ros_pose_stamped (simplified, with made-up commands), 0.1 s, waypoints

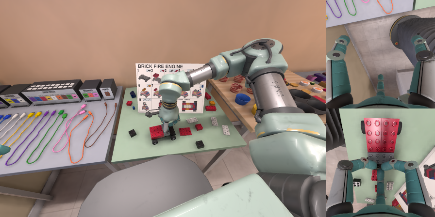R 405 -147 71, 0 2 -100, 85 -53 -1, 10, tips 0 -18 132, 9 5 131, -9 5 132. L 299 368 290, 0 0 -100, 17 -98 0, 142, tips 0 82 147, 71 -41 147, -71 -41 147. Base. Head -18 45. Camera 102 -24 527, 67 -22 -71, -31 -95 0
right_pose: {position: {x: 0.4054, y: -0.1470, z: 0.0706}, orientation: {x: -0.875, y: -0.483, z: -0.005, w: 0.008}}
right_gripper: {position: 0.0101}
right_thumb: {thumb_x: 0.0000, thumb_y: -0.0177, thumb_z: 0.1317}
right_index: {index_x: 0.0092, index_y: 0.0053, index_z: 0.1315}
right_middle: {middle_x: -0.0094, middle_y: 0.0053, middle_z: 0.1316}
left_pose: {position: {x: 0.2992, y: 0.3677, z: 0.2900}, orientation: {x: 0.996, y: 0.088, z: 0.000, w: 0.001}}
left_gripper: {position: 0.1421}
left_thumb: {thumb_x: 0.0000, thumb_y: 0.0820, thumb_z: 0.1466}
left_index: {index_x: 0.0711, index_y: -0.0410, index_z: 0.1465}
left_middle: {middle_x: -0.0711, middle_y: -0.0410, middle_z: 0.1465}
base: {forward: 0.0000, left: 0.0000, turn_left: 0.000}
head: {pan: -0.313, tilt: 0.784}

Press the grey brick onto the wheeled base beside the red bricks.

right_pose: {position: {x: 0.4059, y: -0.1434, z: 0.0679}, orientation: {x: -0.875, y: -0.483, z: -0.005, w: 0.006}}
right_gripper: {position: 0.0066}
right_thumb: {thumb_x: 0.0000, thumb_y: -0.0147, thumb_z: 0.1320}
right_index: {index_x: 0.0105, index_y: 0.0062, index_z: 0.1323}
right_middle: {middle_x: -0.0105, middle_y: 0.0062, middle_z: 0.1325}
left_pose: {position: {x: 0.2993, y: 0.3678, z: 0.2896}, orientation: {x: 0.997, y: 0.083, z: 0.001, w: 0.001}}
base: {forward: -0.0001, left: 0.0001, turn_left: 0.000}
head: {pan: -0.297, tilt: 0.785}
